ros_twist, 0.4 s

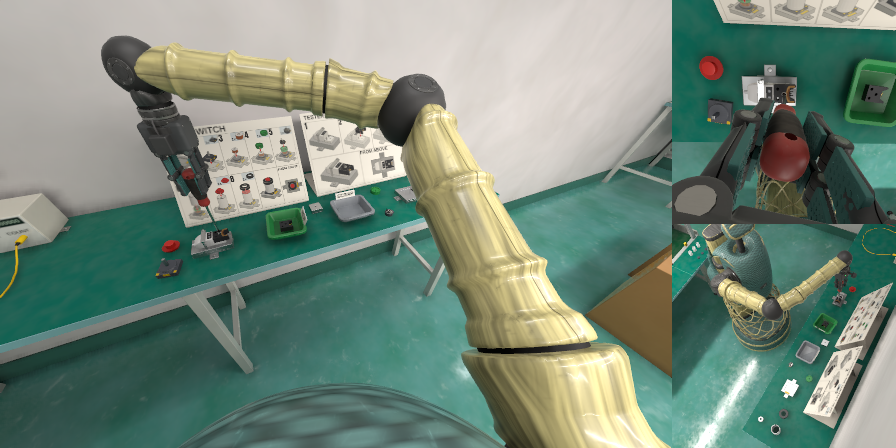R 639 281 214, 1 -1 -100, 2 -100 1, 31. Head -6 41. Camera 134 -9 496, 75 -8 -66, -10 -99 0

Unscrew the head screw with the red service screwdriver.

twist: {linear: {x: 0.001, y: 0.000, z: 0.000}, angular: {x: 0.00, y: 0.00, z: 1.93}}
gripper: {position: 0.000}
head: {pan: 0.00, tilt: 0.00}
